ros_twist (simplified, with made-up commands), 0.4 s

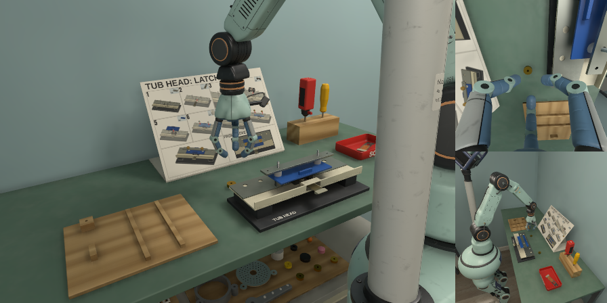R 415 139 112, 0 0 -100, -83 56 0, 40, tips 0 -28 147, 24 14 146, -24 14 146. Base. Camera -234 500 422, 82 -43 -39, -48 -88 -4

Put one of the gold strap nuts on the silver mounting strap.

twist: {linear: {x: 0.020, y: 0.019, z: -0.145}, angular: {x: 0.01, y: 0.00, z: 1.21}}
gripper: {position: 0.040}
thumb: {thumb_x: 0.000, thumb_y: 0.000, thumb_z: 0.000}
index: {index_x: 0.000, index_y: 0.000, index_z: 0.000}
middle: {middle_x: 0.000, middle_y: 0.000, middle_z: 0.000}
cmd_vel: {linear: {x: 0.000, y: 0.000}, angular: {z: 0.000}}
